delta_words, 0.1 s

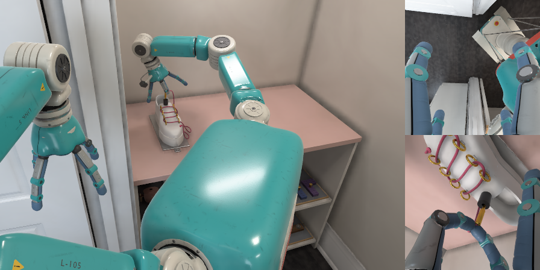R -110 598 1160, 40 91 10, -25 0 97, 0, tips 0 -5 113, 85 0 118, 0 6 113, -78 0 121. L -225 408 440, 1 100 0, 39 0 92, 126, tips 0 73 123, 73 0 123, 0 -73 123, -73 0 123. Base. Camera 761, 3 57 82, 100 -5 0

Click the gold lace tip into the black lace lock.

R right 2 up 5 away 1t500505496i505500497m500493495r494500496 L right 0 B500500500
